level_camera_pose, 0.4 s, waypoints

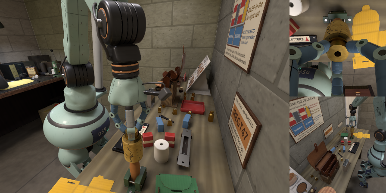R -44 223 290, 0 100 0, -79 0 -62, 27, tips 0 -21 146, 18 12 146, -19 10 146. Base. Camera 430, -1 40 92, 100 3 0
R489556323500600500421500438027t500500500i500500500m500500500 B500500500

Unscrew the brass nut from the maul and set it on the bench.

R489556323501600500493500400013t500515493i483489490m519491490
